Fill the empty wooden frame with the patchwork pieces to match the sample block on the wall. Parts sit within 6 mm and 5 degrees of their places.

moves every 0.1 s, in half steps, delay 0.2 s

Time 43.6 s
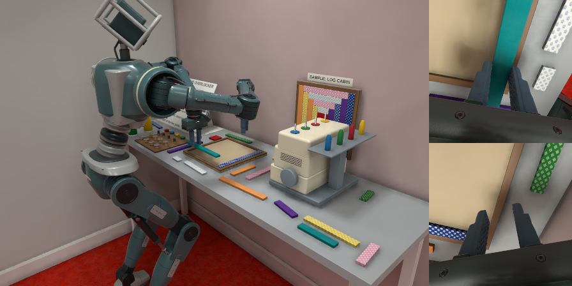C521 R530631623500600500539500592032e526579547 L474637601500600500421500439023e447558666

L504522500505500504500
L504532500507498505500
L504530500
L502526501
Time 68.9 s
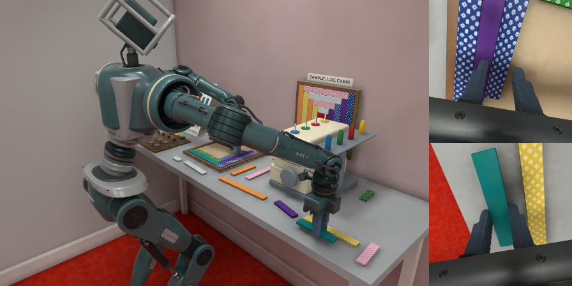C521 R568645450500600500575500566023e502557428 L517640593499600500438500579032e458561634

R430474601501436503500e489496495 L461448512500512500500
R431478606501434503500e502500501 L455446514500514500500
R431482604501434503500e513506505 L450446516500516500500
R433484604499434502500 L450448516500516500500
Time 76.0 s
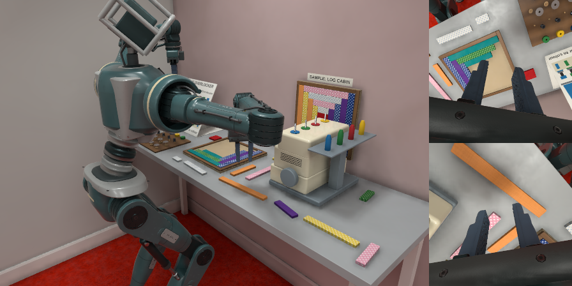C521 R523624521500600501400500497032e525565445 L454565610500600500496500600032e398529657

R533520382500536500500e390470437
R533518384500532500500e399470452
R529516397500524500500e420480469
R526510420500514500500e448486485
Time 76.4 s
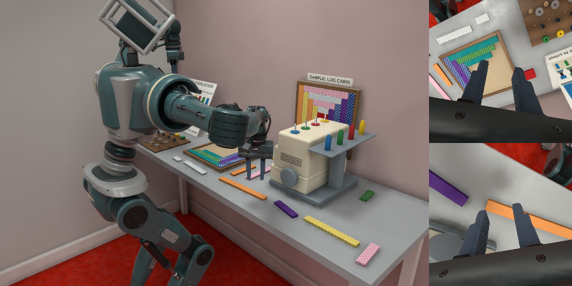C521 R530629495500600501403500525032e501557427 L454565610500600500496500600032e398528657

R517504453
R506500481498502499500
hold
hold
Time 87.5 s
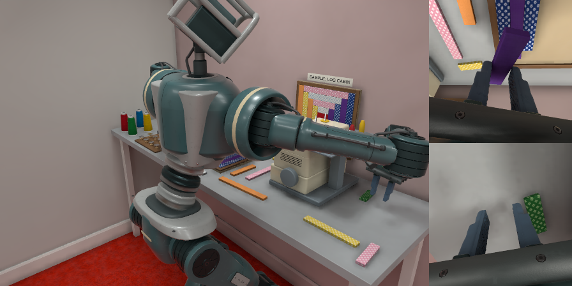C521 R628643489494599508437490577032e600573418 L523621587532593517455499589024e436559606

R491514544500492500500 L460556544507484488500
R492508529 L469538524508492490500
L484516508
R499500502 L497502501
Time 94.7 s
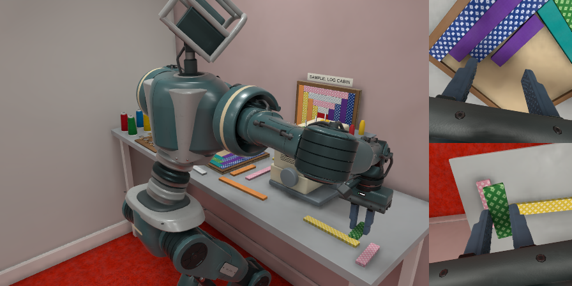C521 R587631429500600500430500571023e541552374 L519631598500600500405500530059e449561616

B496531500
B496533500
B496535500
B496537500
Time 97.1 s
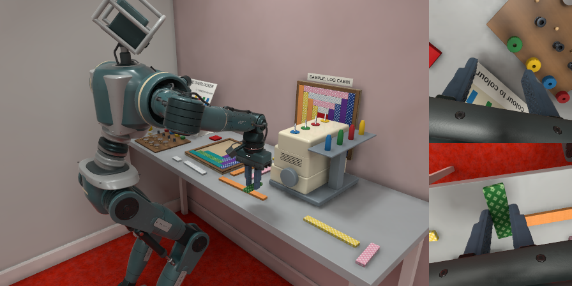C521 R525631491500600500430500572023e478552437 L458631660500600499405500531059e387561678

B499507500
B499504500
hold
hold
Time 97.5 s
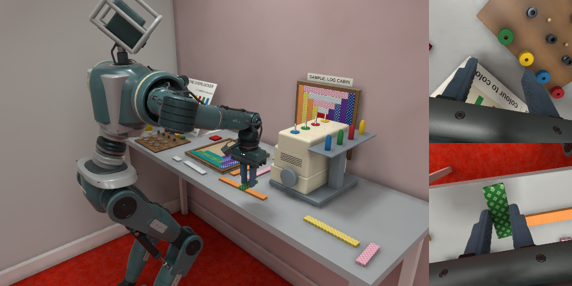C521 R522631493500600500430500572023e475552439 L456631662500600499405500531059e385561681

R494502530500492500500 L513498495500492500500
R487504564500482500500 L525496491500484500500
R481506594500468500500 L539496488500476500500
R476508611500458500500 L548498487500472500500
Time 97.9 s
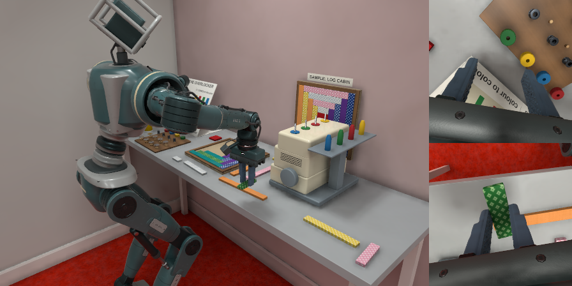C521 R521632497500600500427500569023e477553440 L457631661500600500404500527059e386561681

R472510620500450500500 L555502486500468500500
R471510622500448500500 L559506488500468500500
R469506622500446500500 L559506488500468500500
R469504622500446500500 L557506487500466500500
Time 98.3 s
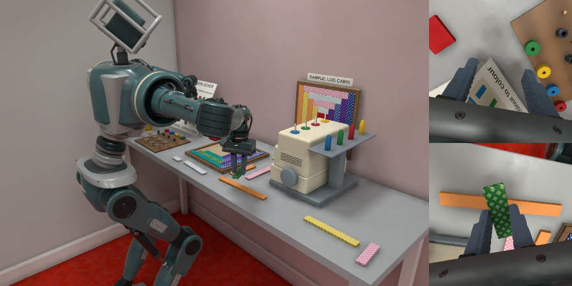C521 R516634522500600500409500542023e497559448 L468631659500600500400500506059e396561680

R469504622500446500500e592544618 L556506484500466500500
R469502623500446500500e581536635 L554506483500466500500
R469500623501446498500e564532639 L553504483500466500500
R467500623500446500500e548526641 L551504482499466497500
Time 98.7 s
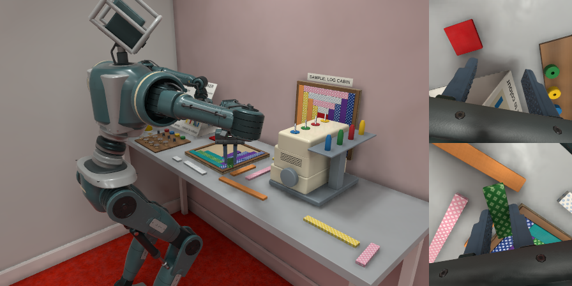C521 R509635548500600499400500503023e519570471 L481632656499600500402499481059e409562677

R469498623500448500500 L550504479501468498500
R469498623502450501500 L549504481500468500500
R468502621502452501500 L549502481500468500500
R468506614503456499500 L546502482500470500500
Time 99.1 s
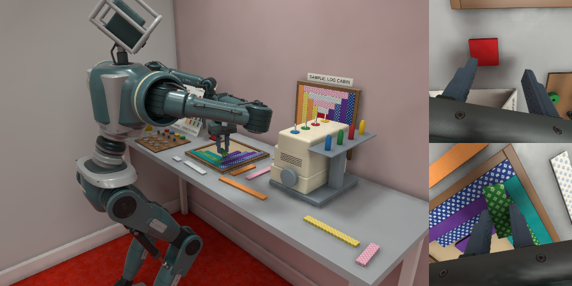C521 R502635575500600499407499464023e530576501 L491633652500600500410500457059e419564672

R473512597501468498500 L541502484500478500500
R482518575500480500500 L535502488501484498500
R491514542502492501500 L521502496501490498500
hold
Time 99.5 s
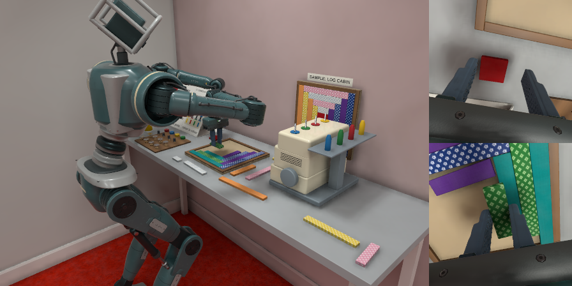C521 R496636597500600499420500440023e529579528 L501634648499600500420499440059e429565666

hold
hold
L500500500
hold
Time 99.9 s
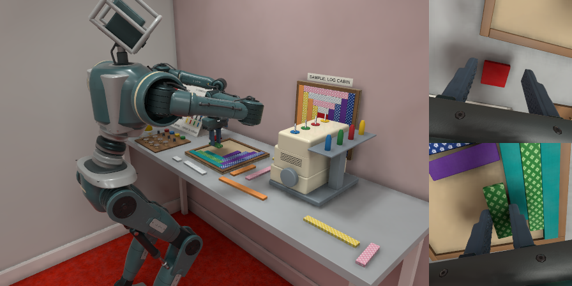C521 R495638601500600500422500438023e528580532 L503634648500600500422500437059e431565665

R502512501 L495510507
R506532502497500501500 L485526520
R506540500 L477540529500498500500
R504532500e497508501 L474544532
R503522499 L475544529500498500500
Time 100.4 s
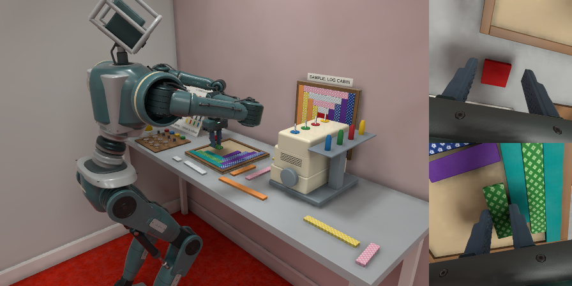C521 R496641601500600499421499438023e527581532 L501636650500600500422500438059e430566666

R501512498 L479542526
R499506491 L486538518
R499500482 L494528510
R501500483 L499516502
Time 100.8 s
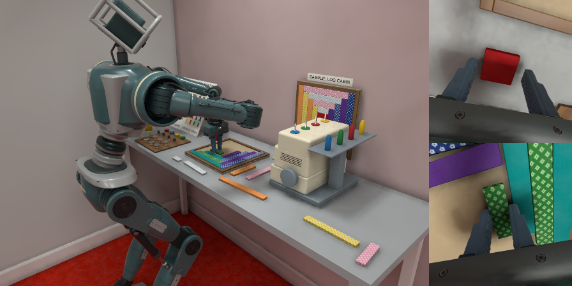C521 R496646600500600499422499438023e527583532 L496647656500600500423500436059e425572669

R502502490
L500502500
R499502497
hold
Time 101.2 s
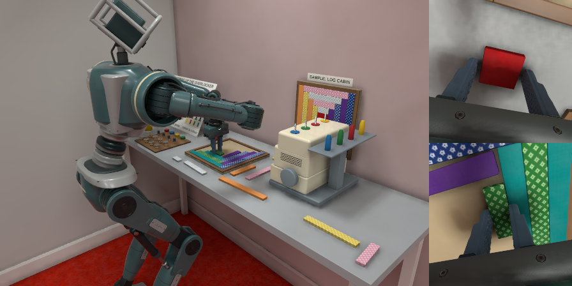C521 R497646598500600500421500438023e528583529 L495650657500600500423500436059e425573668

hold
R500494500
R503486503500500500500
R505486509
R507494509502500501500
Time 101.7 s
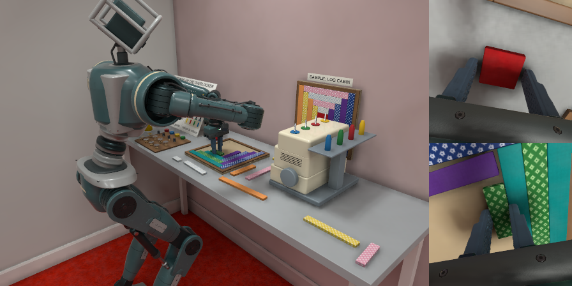C521 R497646598500600499421499438023e528583529 L495650657500600500423500436059e425573668

R506504507
R503510503
R500510500
R500508496
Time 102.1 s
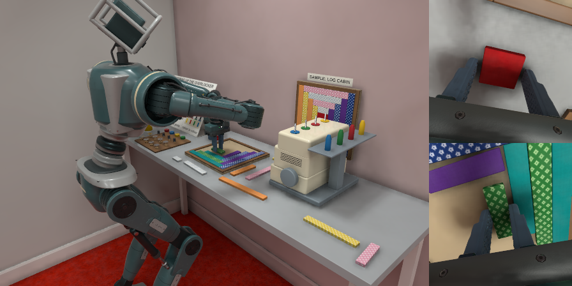C521 R498645600499600500421500438023e528582530 L495650657500600500423500436059e425573668

R501504483
R500502474
R499502480
hold
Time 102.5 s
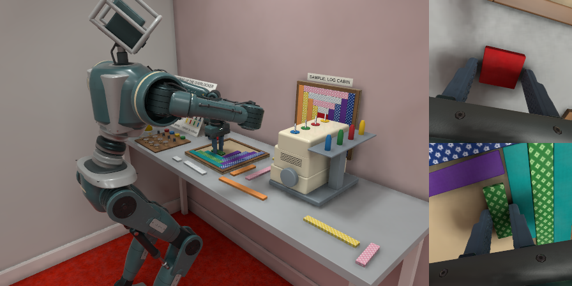C521 R498646598499600500421500438023e528583529 L495650657500600500423500436059e425573668

R499504497
hold
hold
hold
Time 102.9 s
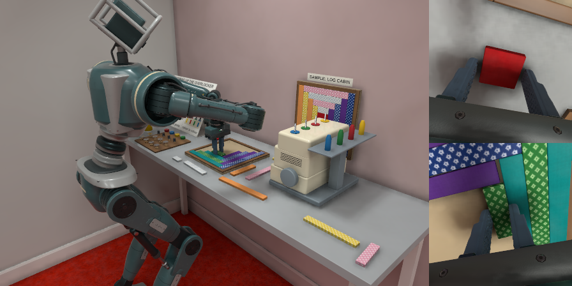C521 R498646596500600501421500439023e528583526 L495650657500600500423500436059e425573669

R499502497499500502510 L500500500500500500460
L500500500500500500460
L500500500500500500460
L500500500500500500490
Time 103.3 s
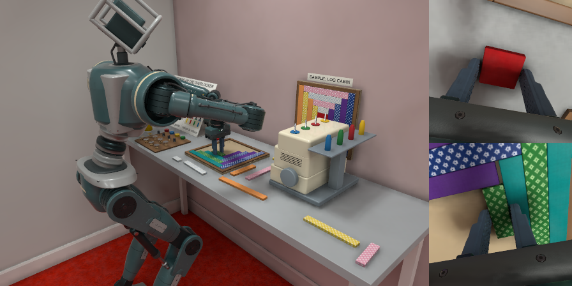C521 R498647596499600501421499439033e528583526 L495650657500600500423500436049e425573668

R499492502 L500492500500500500490
R501478503501500498500 L500480500500500500490
R496468500 L501466492
R483468495 L505456476
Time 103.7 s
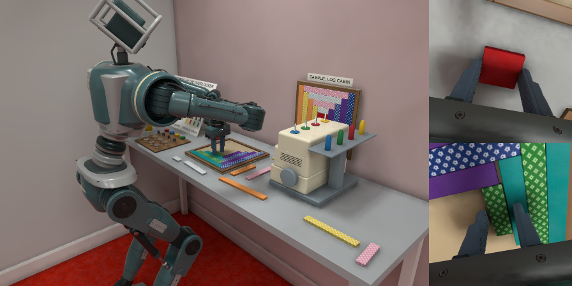C521 R498645596499600501421499439033e528583526 L495649657500600500423500436048e425573669

R463476489 L513456451e516472492
R447488482 L520466426500502500500e529478482
R434496477 L525476409e544486471
R426498474498502499500 L527484397499502502500
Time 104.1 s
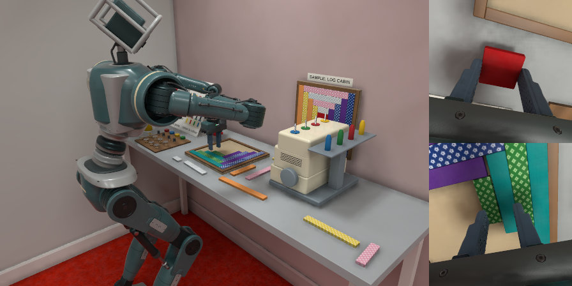C521 R491639594500600501421500439033e529580527 L498639647500600500423501437048e428567667

R423492472 L525488391499504502500
R422484474 L526488390
R426482474 L523492393
R432480476e487500542 L519496395498502499500
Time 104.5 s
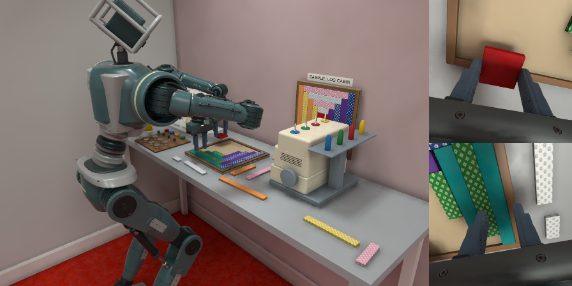C521 R474637588500600500420500440033e527583533 L504636625500600500421500438048e439566658

R439486479 L514500408
R448494485 L509506426
R463500489 L506508448
R483502495 L503506477
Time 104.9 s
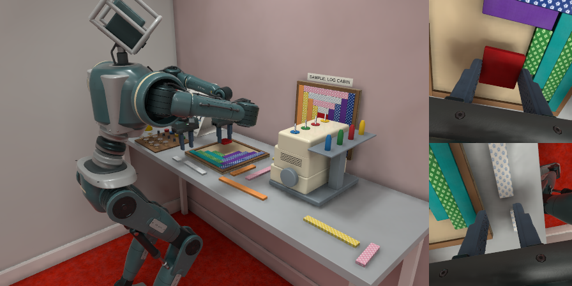C521 R462634584500600500420500440033e525583539 L507636606500600500421500439048e446567650

hold
L500500500
hold
R494510508500502500500 L501512503
R483528525 L503532508502500501500
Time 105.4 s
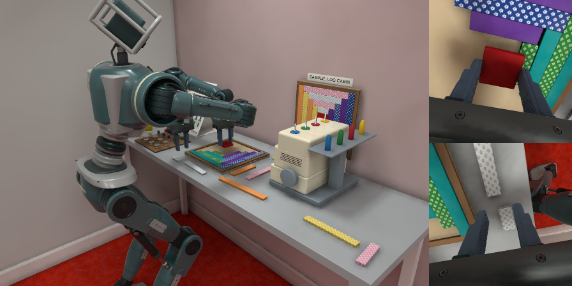C521 R459634583500600500420500440033e523585543 L507637602500600500421500439048e448568646

R472540536 L503542508502498501500
R469544539 L503534503
R473544534498502499500 L500522500
R480542528 L500512500
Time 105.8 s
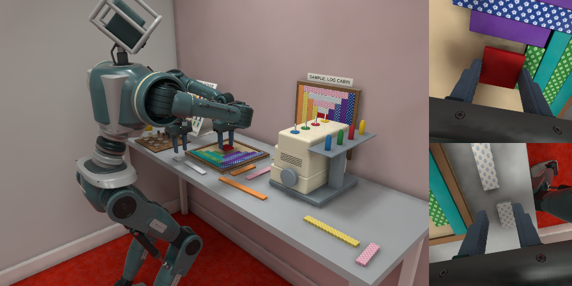C521 R454641588500600500420500440033e518589549 L508643603500600500421500438048e449571645

R486536518 L501506492
R492528508 L501502481
R499516502 L499500480
hold
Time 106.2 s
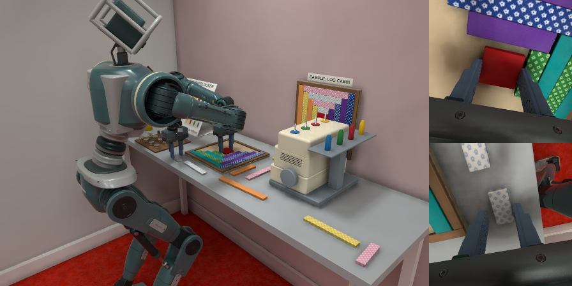C521 R450649594500600499419499441033e514593553 L508646602500600500421500438048e450572643

R502502501
hold
hold
R500500500500500500466 L501500498500500500511
hold
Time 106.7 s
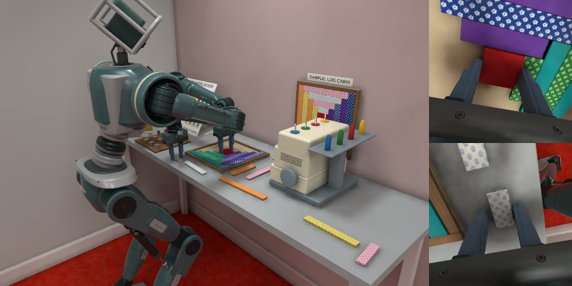C521 R450651594500600499419500441033e514594553 L508646600500600501421500438048e450572643

hold
hold
hold
hold
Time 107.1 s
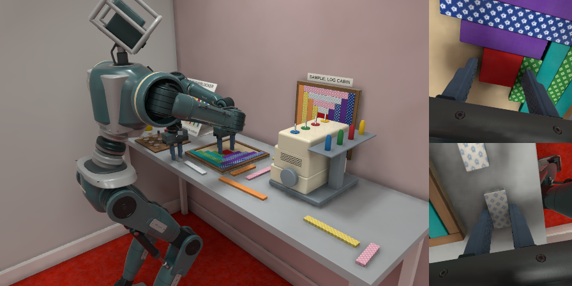C521 R451651594500600499419500441024e514594553 L508646600500600501421500438059e450572643

R500492500 L500494500
R500480500 L499480502
R500478500 L494470510
R500486500 L484468524
R500496500 L470474542500498500500
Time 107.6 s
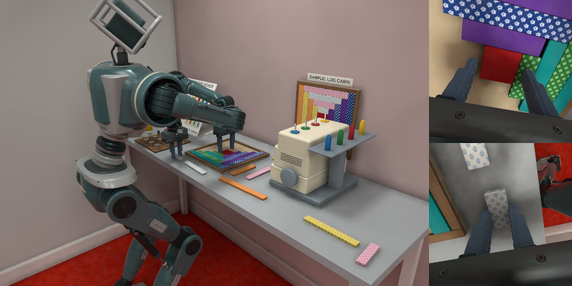C521 R451648594500600499419500441023e514593553 L508643600500600501421500438059e450571643

L459484559
L449492572500496500500
L444496579e435484568
R510488502 L442492582500496500500e430480566
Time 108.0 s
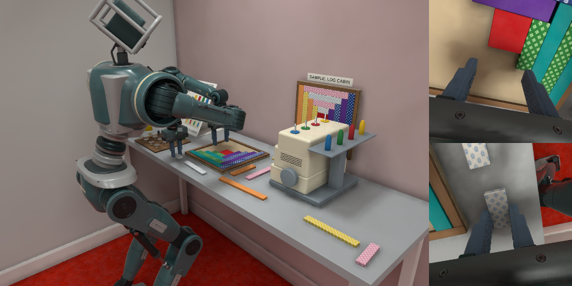C521 R450647594500600499419500441023e514592553 L499638612500600501422501437059e441567656

R528466505 L440488583499496502500
R556454512 L439484581499496502500
R589456519500498500500 L441478581500496500500
R613464525 L443478576
